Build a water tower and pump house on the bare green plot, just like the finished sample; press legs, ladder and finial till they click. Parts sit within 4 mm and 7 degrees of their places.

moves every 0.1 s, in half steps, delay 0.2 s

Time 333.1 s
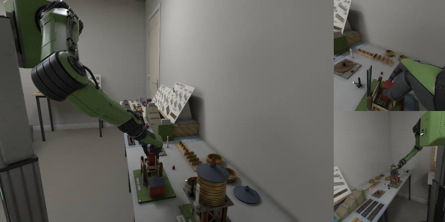C515 R485597430490594533596501527009t515530624i515565625m507544568r490538559e438509354

R500500500
R500502500
R498512499
R498522499501500498500
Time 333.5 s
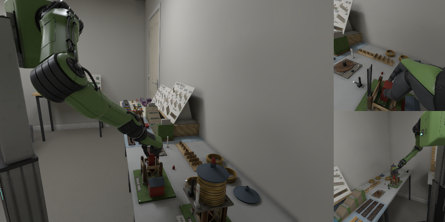C515 R485597430490594533596501527009t515530624i515565625m507544568r490538559e438509354

R498526499502500497500
R501526498
R499522497501500498500
R499518502501500498500
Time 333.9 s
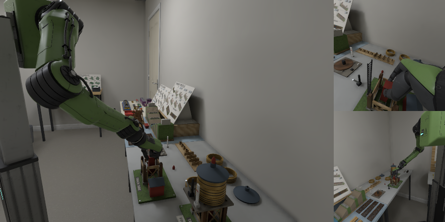C515 R485602429492594534596499527009t515530624i515565625m507544568r490538559e433515355

R499514502
R499512502500502500500
R500512500
R498512499
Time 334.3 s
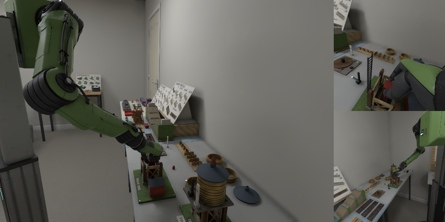C515 R485605429493594534596498526009t515530624i515565625m507544568r490538559e430518357

R500506500500500500500
R500502500
hold
hold
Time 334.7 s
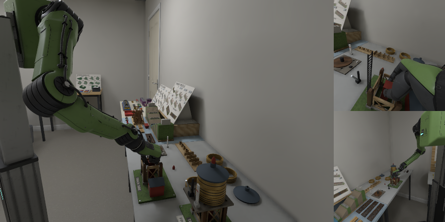C515 R485607429493594534597497526009t515531624i515565625m507544568r490538559e429520358

Rt501504499i501496499
Rt500499500i500499500
Rt500498500i500501500
Rt500497500i500503500
Rt500497500i500503500
Rt500498500
Rt500498500m500500502r500501503
